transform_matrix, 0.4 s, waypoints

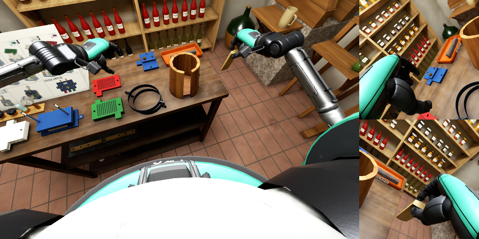R 546 -299 1066, 36 6 -93, 91 17 37, 1, tips 16 35 125, 17 57 126, 6 45 63, -10 43 56, -22 42 51. L 553 174 1070, 33 -18 -93, -80 46 -38, 40, tips 15 -9 125, 15 -84 126, 6 -44 74, -10 -40 66, -21 -39 59. Base. Head -8 62. Camera 66 -8 1459, 46 -7 -89, -14 -99 0
right matrix: -0.182 0.915 0.361 0.546 0.983 0.170 0.065 -0.299 -0.002 0.367 -0.930 1.066; gripper: 0.001; thumb: 0.016 0.035 0.125; index: 0.017 0.057 0.126; middle: 0.006 0.045 0.063; ring: -0.010 0.043 0.056; little: -0.022 0.042 0.051
left matrix: -0.496 -0.801 0.334 0.553 -0.868 0.463 -0.179 0.174 -0.011 -0.378 -0.926 1.070; gripper: 0.040; thumb: 0.015 -0.009 0.125; index: 0.015 -0.084 0.126; middle: 0.006 -0.044 0.074; ring: -0.010 -0.040 0.066; little: -0.021 -0.039 0.059
base: 0.000 0.000 0.000
head: -0.141 1.081

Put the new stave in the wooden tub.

right matrix: -0.182 0.915 0.361 0.546 0.983 0.170 0.065 -0.300 -0.001 0.367 -0.930 1.066; gripper: 0.000; thumb: 0.018 0.050 0.119; index: 0.018 0.043 0.121
left matrix: -0.496 -0.801 0.334 0.553 -0.868 0.464 -0.178 0.173 -0.012 -0.378 -0.926 1.070
base: 0.009 0.067 -0.101
